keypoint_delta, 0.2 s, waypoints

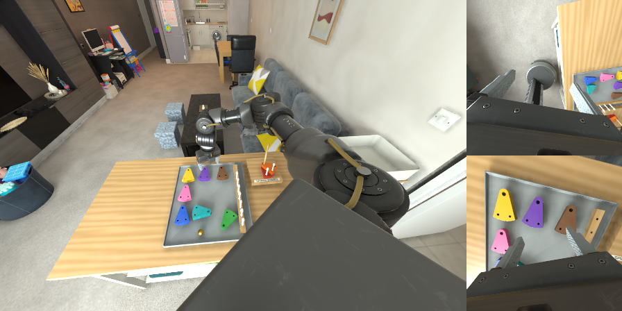R -128 619 553, -8 99 15, 86 0 51, 84. L -495 327 -10, 0 100 0, 32 0 95, 110. Base. Head -45 45. Camera 756, 0 71 71, 100 0 0

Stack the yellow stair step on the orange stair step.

R439533497499500503501501498 L500500500500500500500500500 B500500500
